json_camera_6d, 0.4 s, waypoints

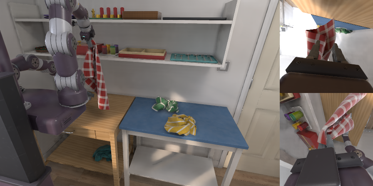R -336 -334 1050, -5 48 88, -21 85 -48, 7. L -408 31 1290, 94 35 -4, 19 -41 89, 42. Base. Camera 1537, 1 -91 -42
{"right": {"position": [-0.336, -0.334, 1.050], "rotation": [0.976, 0.208, -0.062, -0.212, 0.854, -0.475], "gripper": 0.007}, "left": {"position": [-0.408, 0.031, 1.290], "rotation": [-0.295, 0.843, 0.450, 0.190, -0.410, 0.892], "gripper": 0.042}, "base": [0.000, 0.000, 0.000]}

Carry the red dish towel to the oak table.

{"right": {"position": [-0.336, -0.334, 1.050], "rotation": [0.976, 0.209, -0.063, -0.213, 0.854, -0.474], "gripper": 0.003}, "left": {"position": [-0.403, 0.033, 1.288], "rotation": [-0.294, 0.843, 0.450, 0.190, -0.410, 0.892], "gripper": 0.038}, "base": [0.000, 0.000, 0.000]}
